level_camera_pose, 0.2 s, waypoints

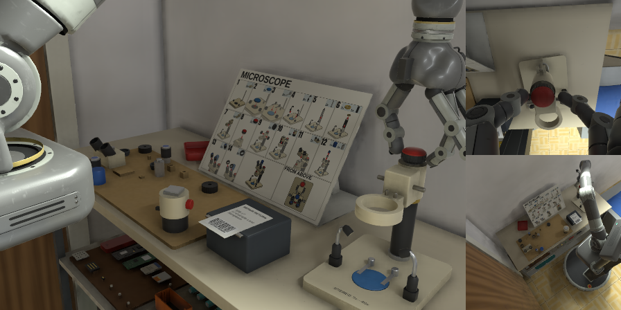R 305 248 738, 0 100 0, 57 0 -82, 47, tips 0 -36 176, 30 124 158, 0 35 178, -30 124 158. Base. Camera 473, 0 34 94, 100 -1 0
R576562435500600500557500418047t500500500i500500500m500500500r500500500 B500500500

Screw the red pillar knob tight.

R577562435500600500588500452047i500501499m500501500r500501499
